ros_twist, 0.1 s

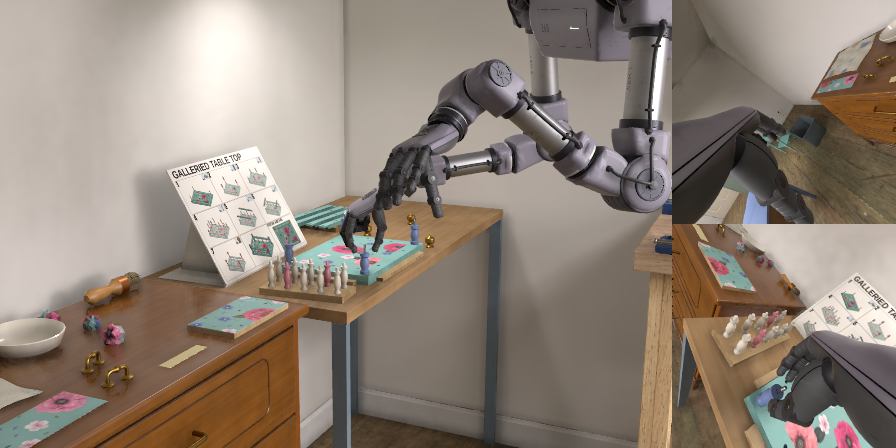R 385 -329 89, 1 -3 -100, 99 -17 2, 33, tips 15 23 124, 23 71 126, 5 71 125, -11 40 66, -27 38 59. L 466 288 316, 12 34 -93, -88 -40 -26, 96, tips 15 12 123, 26 -105 124, 5 -106 125, -16 -106 122, -40 -102 103. Base. Camera 866 1571 604, -21 -95 -23, -98 22 -1

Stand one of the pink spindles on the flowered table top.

right_twist: {linear: {x: 0.000, y: 0.000, z: 0.000}, angular: {x: 0.00, y: 0.00, z: 0.00}}
right_gripper: {position: 0.033}
right_thumb: {thumb_x: 0.000, thumb_y: 0.000, thumb_z: 0.000}
right_index: {index_x: 0.000, index_y: 0.000, index_z: 0.000}
right_middle: {middle_x: 0.000, middle_y: 0.000, middle_z: 0.000}
right_ring: {ring_x: 0.000, ring_y: 0.000, ring_z: 0.000}
right_little: {little_x: 0.000, little_y: 0.000, little_z: 0.000}
left_twist: {linear: {x: 0.000, y: 0.000, z: 0.000}, angular: {x: 0.00, y: 0.00, z: 0.00}}
left_gripper: {position: 0.096}
left_thumb: {thumb_x: 0.000, thumb_y: 0.000, thumb_z: 0.000}
left_index: {index_x: 0.000, index_y: 0.000, index_z: 0.000}
left_middle: {middle_x: 0.000, middle_y: 0.000, middle_z: 0.000}
left_ring: {ring_x: 0.000, ring_y: 0.000, ring_z: 0.000}
left_little: {little_x: 0.000, little_y: 0.000, little_z: 0.000}
cmd_vel: {linear: {x: 0.000, y: 0.000}, angular: {z: 0.00}}
